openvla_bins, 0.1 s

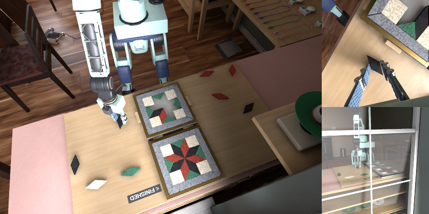R -199 56 945, 4 51 86, 93 28 -22, 38. Base. Camera 870, -4 -51 -86

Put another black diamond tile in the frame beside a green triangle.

128 128 128 128 128 128 47 128 128 128
